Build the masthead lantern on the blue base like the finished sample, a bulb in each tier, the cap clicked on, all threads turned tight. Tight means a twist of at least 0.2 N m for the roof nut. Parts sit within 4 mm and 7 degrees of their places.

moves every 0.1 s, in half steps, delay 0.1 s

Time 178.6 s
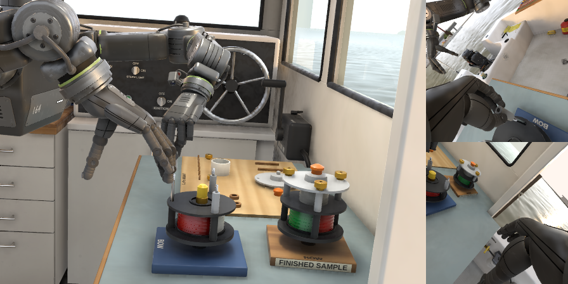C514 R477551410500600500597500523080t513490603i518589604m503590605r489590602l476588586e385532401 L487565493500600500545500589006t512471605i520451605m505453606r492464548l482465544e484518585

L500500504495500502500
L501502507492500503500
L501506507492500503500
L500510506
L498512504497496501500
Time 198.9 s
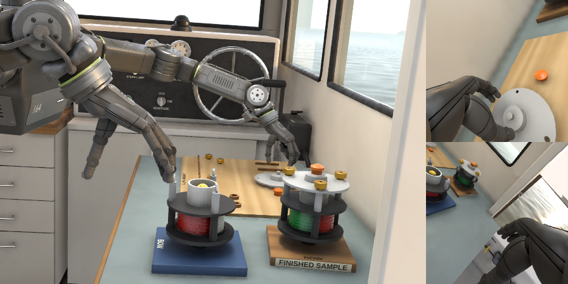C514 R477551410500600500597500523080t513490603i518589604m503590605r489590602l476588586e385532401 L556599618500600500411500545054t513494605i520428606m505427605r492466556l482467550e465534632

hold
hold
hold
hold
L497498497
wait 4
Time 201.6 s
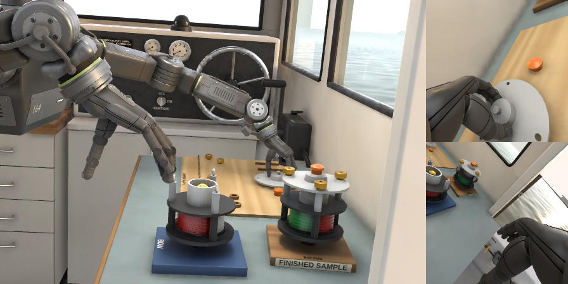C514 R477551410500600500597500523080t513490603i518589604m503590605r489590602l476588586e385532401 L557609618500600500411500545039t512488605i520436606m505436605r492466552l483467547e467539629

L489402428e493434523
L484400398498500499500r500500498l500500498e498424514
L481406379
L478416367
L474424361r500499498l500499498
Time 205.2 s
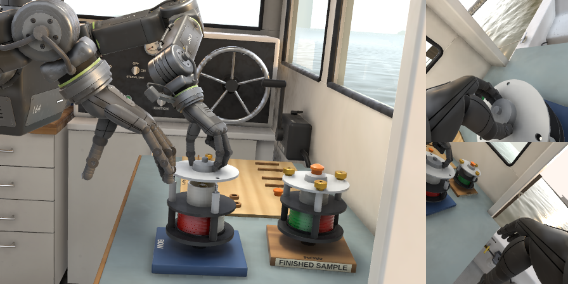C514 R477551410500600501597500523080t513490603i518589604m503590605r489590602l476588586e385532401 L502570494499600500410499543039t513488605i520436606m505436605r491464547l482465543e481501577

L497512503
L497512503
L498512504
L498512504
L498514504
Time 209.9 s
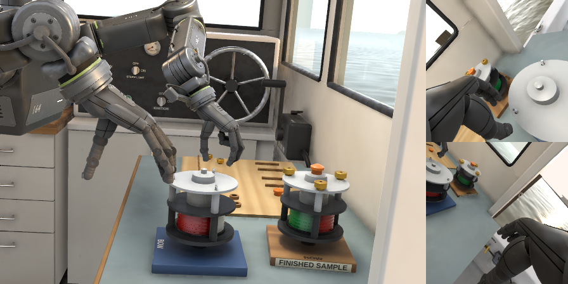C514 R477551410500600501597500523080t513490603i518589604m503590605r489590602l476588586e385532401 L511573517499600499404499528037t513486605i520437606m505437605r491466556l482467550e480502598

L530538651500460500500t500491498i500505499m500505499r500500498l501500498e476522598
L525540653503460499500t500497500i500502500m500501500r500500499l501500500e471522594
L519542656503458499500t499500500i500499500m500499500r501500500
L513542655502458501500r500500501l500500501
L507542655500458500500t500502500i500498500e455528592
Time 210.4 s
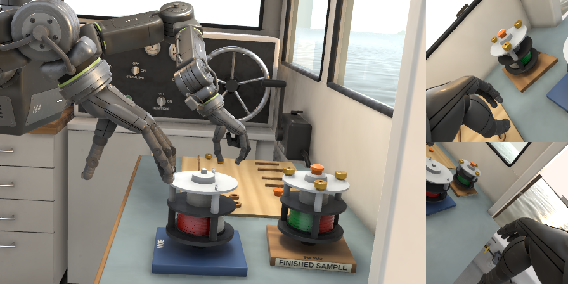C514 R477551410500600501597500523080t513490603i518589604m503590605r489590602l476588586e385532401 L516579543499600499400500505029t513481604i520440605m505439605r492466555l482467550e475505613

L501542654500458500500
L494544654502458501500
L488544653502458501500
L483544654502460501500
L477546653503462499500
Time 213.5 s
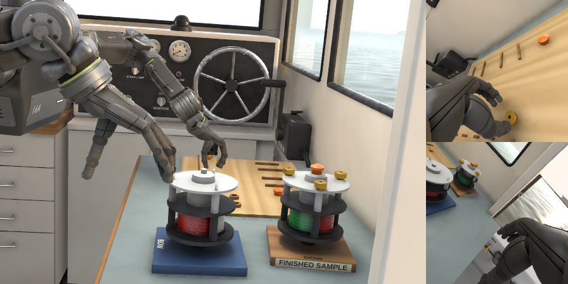C514 R477551410500600500597500523080t513490603i518589604m503590605r489590602l476588586e385532401 L507605615500600500417500445033t513483604i520438605m505437605r491466555l482467550e441527651

L496538500
L497528501t500495500i500505500
Lt500496500i500505500m500505500
Lt500501500i500505500m500505500
Li500506500
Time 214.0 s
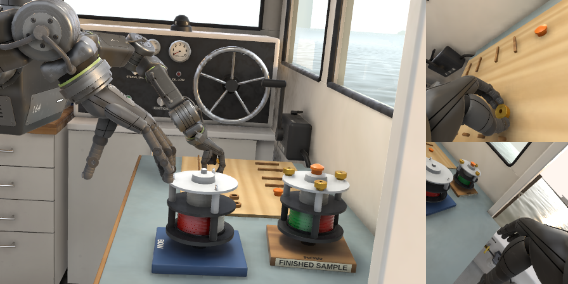C514 R477551410500600500597500523080t513490603i518589604m503590605r489590602l476588586e385531401 L507612615500600500417500445022t513478604i520444605m505443605r491466555l482467550e443530650

Li500501500m500505500
Lm500505500
Lm500505500
Lt500496499i500503499m500500499
Lt500493499i500505499m500500499r500500498l500500498
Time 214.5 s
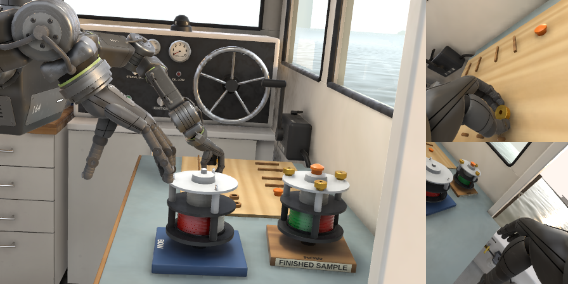C514 R477551410500600500597500523080t513490603i518589604m503590605r489590602l476588586e385531401 L507612615500600500417500445020t513481605i520446606m505449606r491466555l482467550e443530650

L499484497
L503462493500502500500m500502499r500500497l501500498
L519436475500504500500t501494499i499504499m500503499l501499498
L537418453500508500500t501493499i499505499r500500498
L555412425500510500500r500500498l500500498
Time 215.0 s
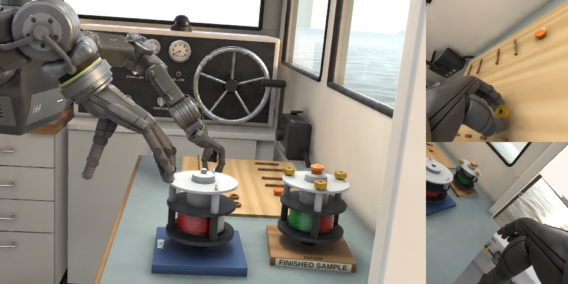C514 R477551410500600500597500523080t513490603i518589604m503590605r489590602l476588586e385531401 L509606613500600500416500446018t512479604i520447606m505449605r492466553l482467547e443528650

Re500502500 L567414407500512500500t501491498i499506498m500504499r500500498l500500498e575468455
L571420393500512500500t501490498r500500498e587466441
L570426384500514500500t501489497i499507498r500500498l500499498e592462430
L566430378501514498500m500504498r500499498
L561434374499516497500r500499498l500499498e589458412
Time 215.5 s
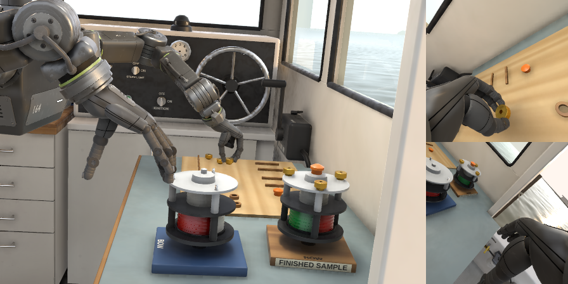C514 R477551410500600500597500523080t513490603i518589604m503590605r489590602l476588586e385532401 L520593597500600500413500451017t512478605i520448605m505449605r492466550l482466545e455524643

L557438370498516499500t502489497e583448405
L551442367498516499500e580438392
L544442364500516500500e569440392
L536444361501516498500r500499499l500499499e561440385
L526446359501516498500e551444383
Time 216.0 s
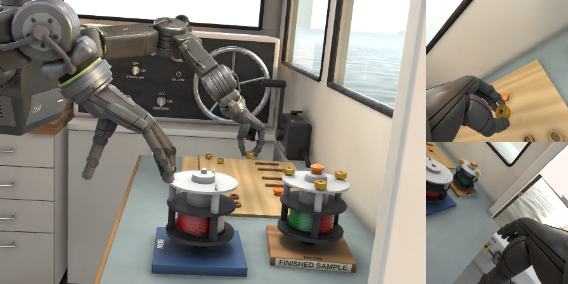C514 R477551410500600500597500523080t513490603i518589604m503590605r489590602l476588586e385532401 L531581573500600500408500460017t513478604i521448606m506450605r492465548l482466543e471514625

L517448355498516499500e544456384
L507452353498518499500e535454380
L497454351498518499500e528456377
L487458354498518499500e522464381
L477460354500516500500e512462379
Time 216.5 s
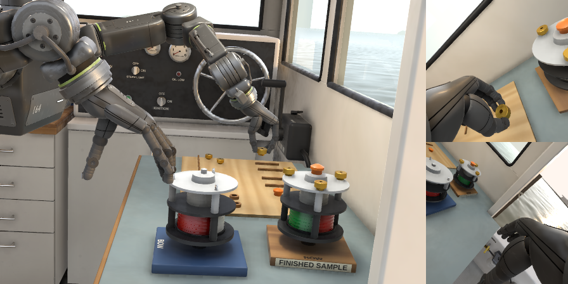C514 R477551410500600500597500523080t513490603i518589604m503590605r489590602l476588586e385532401 L535572545500600500404500470017t513478604i521448606m506450605r492465547l481465542e479504603

L467464356500516500500e504466380
L458468357500516500500e499474383
L448472359498516499500e495482387
L439478360498516499500e491490392
L432482363498514499500
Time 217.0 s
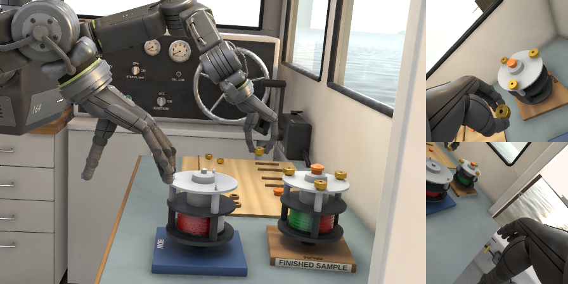C514 R477551410500600500597500523080t513490603i518589604m503590605r489590602l476588586e385532401 L530566518500600501402500481017t513478604i521448606m506450605r492465547l481465542e480498581

L426490367498514499500e491516397
L418500370498514499500e497544408
L415510376500514500500e498562412
L424526397500512500500
L439538423
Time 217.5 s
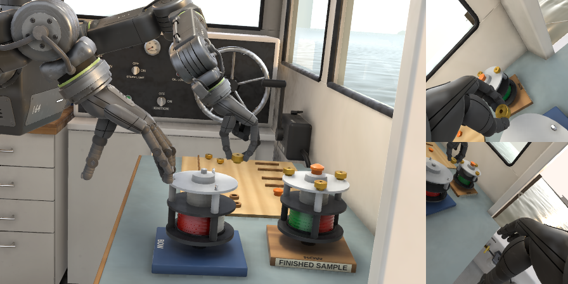C514 R477551410500600500597500523080t513490603i518589604m503590605r489590602l476588586e385532401 L516564492500600500401501490017t513478604i521448606m506450605r492465547l481465542e479502563

L459538453498506499500
hold
L489512491
hold
hold
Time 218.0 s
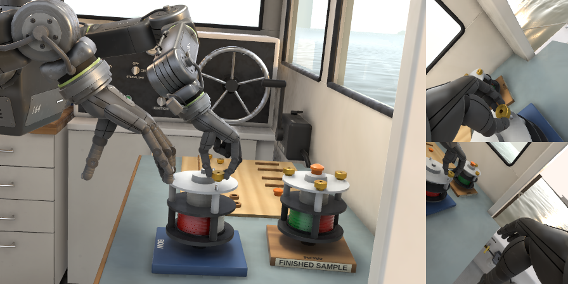C514 R477551410500600501597500523080t513490603i518589604m503590605r489590602l476588586e385532401 L509570481501600500400501494017t513478604i521448606m506450605r492465547l481465542e478508554

Li498508497m499503499r500499500
hold
L498498504
hold
L500498506
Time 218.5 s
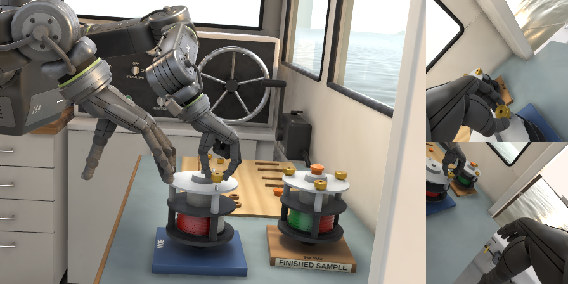C514 R477551410500600501597500523080t513490603i518589604m503590605r489590602l476588586e385532401 L509570481501600500400501494017t513478604i520448605m505450605r492464547l481465542e478508554

hold
L498498506
hold
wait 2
L497500503499500502500
L497504501499502502500e503512499
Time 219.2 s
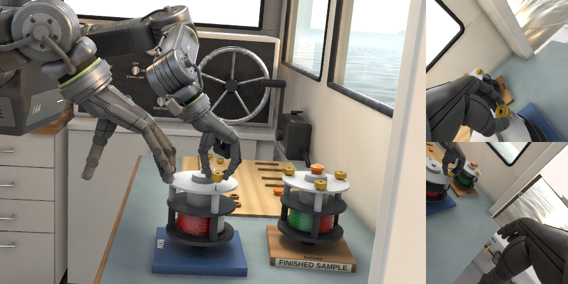C514 R477551410500600501597500523080t513490603i518589604m503590605r489590602l476588586e385532401 L509570481501600500400501494017t513478604i520448605m505450605r492464547l481465542e478508555

L497506501499516502500e510522513
L497506501500530500500e516532528
L499504502500544500500e521538539
L498504504500550500500
L499502502500552500500e517532542
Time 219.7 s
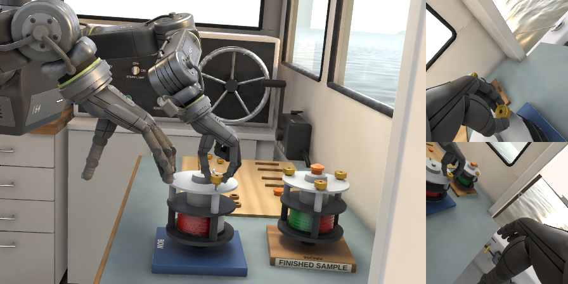C514 R477551410500600501597500523080t513490603i518589604m503590605r489590602l476588586e385532401 L509572481499600500401499512017t513478604i520448605m505450605r492464547l481465542e481513560

L499502502498554499500
L497502501498554499500
L499502502498554499500
L497502501498552499500
L497502501500552500500e508522534
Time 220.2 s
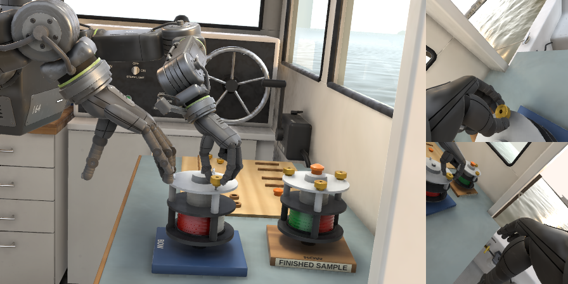C514 R477551410500600501597500523080t513490603i518589604m503590605r489590602l476588586e385532401 L509572481500600500409500542017t513478604i520448605m505450605r492464547l481465542e483516566

L499502502500552500500
L499502502500554500500
L499502502498554499500
L497502501498554499500
L499500502498552499500
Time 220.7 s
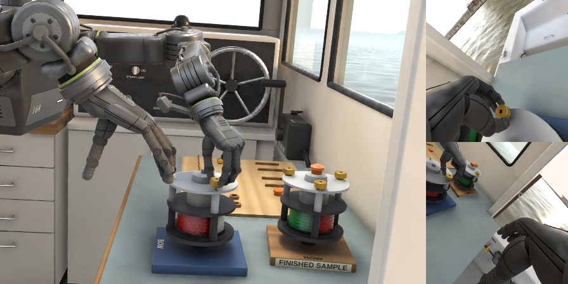C514 R477551410500600501597500523080t513490603i518589604m503590605r489590602l476588586e385532401 L509573481500600500429500571017t513478604i520448605m505450605r492464547l481465542e484520572

L497502501498552499500
L497500501498552499500
L497500501498552499500
L497498501500538500500e500510500
L497498503500524500500
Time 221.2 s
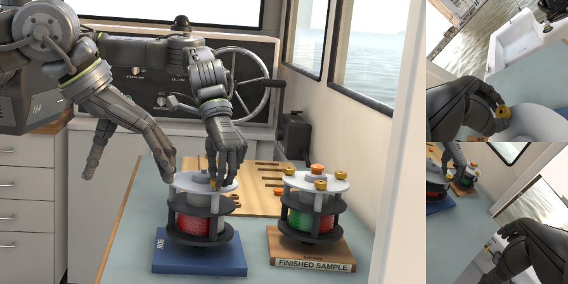C514 R477551410500600501597500523080t513490603i518589604m503590605r489590602l476588586e385532401 L509574481500600500457500590017t513478604i520448605m505450605r492464547l481465542e485523576

hold
hold
hold
Lt500489498m501502500
Lt500492498i499506498
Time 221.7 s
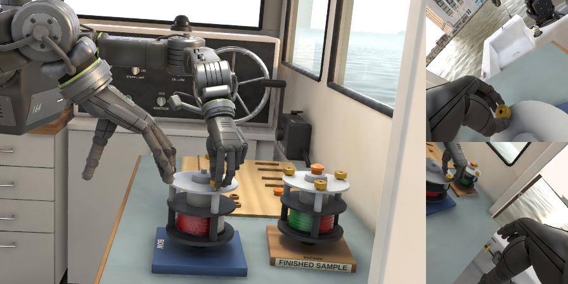C514 R477551410500600501597500523080t513490603i518589604m503590605r489590602l476588586e385532401 L509574481500600500464500593017t513478604i520448605m505450605r492464547l481465542e485524576

Lt500497500i500502500m500501500
Lt500501500i500499500m499500499
Lt500501500i500499500m499499499
Lt500502500i500498500m500498500
Lt500502500i500498500m500497500
Lt501502500i500498500
Lt500501500i500497500m500497500r500500501l500500501
Lt500499500m500496500r500502503l500501503
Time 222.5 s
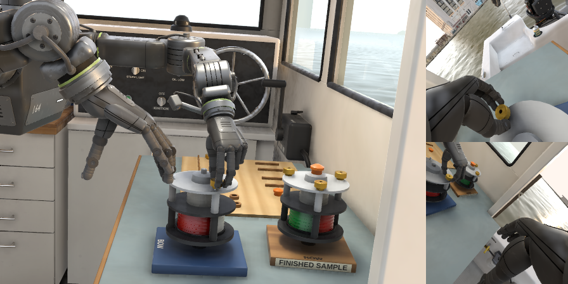C514 R477551410500600501597500523080t513490603i518589604m503590605r489590602l476588586e385532401 L509574481500600500464500593024t513481605i520444606m505446605r492464547l481465542e485524576

Lt500498500r500501503l501503504
Lr500502505l500501503
L497502503m501499500r500500503l501502503
L494504504500494500500r500500503
L494504504500464500500r500500502l501501502
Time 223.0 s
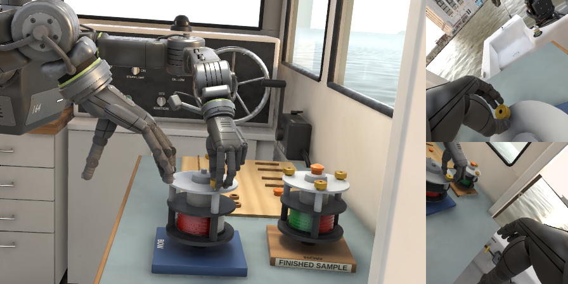C514 R477551410500600501597500523080t513490603i518589604m503590605r489590602l476588586e385532401 L508574481500600500463500593025t513480605i520442606m505442605r492466552l482467547e485524576

L494502504500430500500
L497500503500402500500r500500502l500500501
L496498500500388500500r500500501l500500501e492472447
L497496501500382500500
L499496502499380497500r500501501l500500501
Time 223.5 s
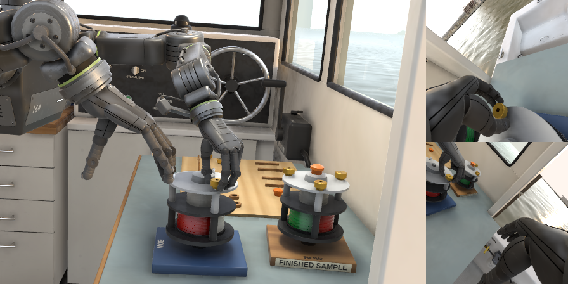C514 R477551410500600501597500523080t513490603i518589604m503590605r489590602l476588586e385532401 L508575481499600501424498565025t513480605i520442606m506442605r492466555l482468549e484521573

L499496502499378497500e478482408
L503498499502384496500e464456394
L516498483501412498500
L529496473
L527496509
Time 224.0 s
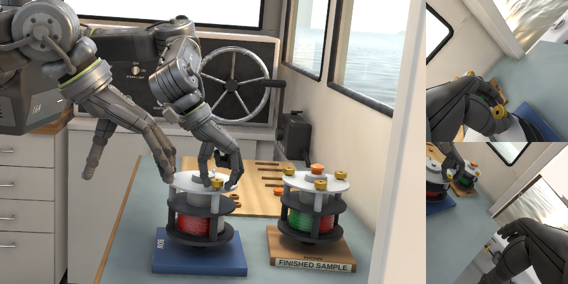C514 R477551410500600500597500523080t513490603i518589604m503590605r489590602l476588586e385532401 L509575480499600500400499500026t513480605i520442606m506442605r492467556l482468550e480515557

L512498555
L473498569t499497499e515470552
L445498549t494495499e504460528
L446498490t491490498e485472474
L467500434t497496499
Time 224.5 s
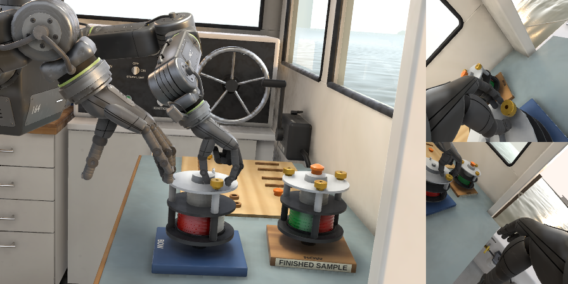C514 R477551410500600500597500523080t513490603i518589604m503590605r489590602l476588586e385532401 L507574485500600499400500494025t513480604i520442606m506442605r492467556l482468550e480512558

L512500425t500499500e476532427
L544502451t501501501i500506499e488536456
L545500517i500504499m500505499e512520518
L527500574t501501500i500501499
L483498582e523476570
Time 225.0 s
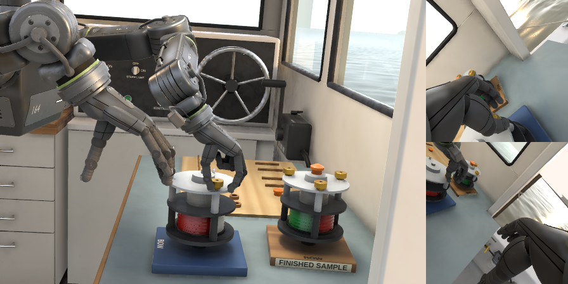C514 R477552409500600501597500523080t513490603i518589604m503590605r489590602l476588586e385532401 L511574477499600501400499494024t513479605i520443605m505442605r492467556l482468550e477514550

L447498554i500499500e507468531
L447498491t491493499e486480470
L469498433e473508426
L515500424t499499500e476532427
L544500451i500506499e490542457
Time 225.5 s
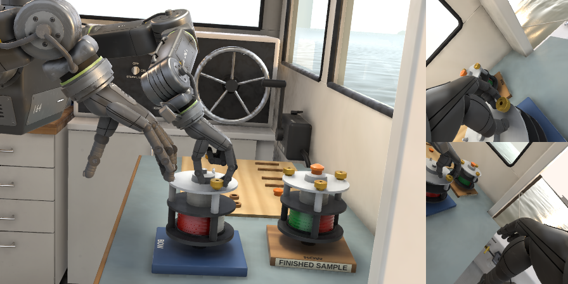C514 R477551411500600500597500523080t513490603i518589604m503590605r489590602l476588586e385532401 L506574479499600500400499493028t512479604i520439606m505438606r492467556l482468550e477511552

L545500517e512522518
L525500575i500501500e527500570
L481498581e523478570
L447498554e506464533
L448498489t492492499e487480475
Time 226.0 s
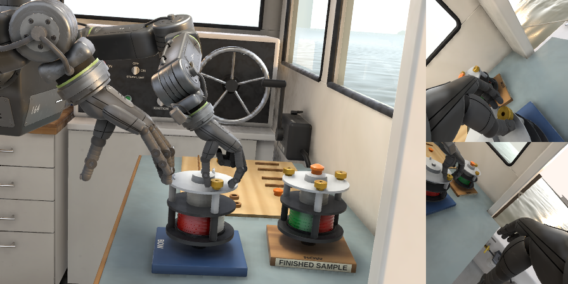C514 R477551410500600500597500523080t513490603i518589604m503590605r489590602l476588586e385532401 L508574485500600499400500494027t514482605i520442605m505442605r492467556l482468550e480512558

L469500433t498497500
L513500423t500499500e475530425
L544502451e489540459
L545500517i500504500e512522518
L526500574i500501500e526498567
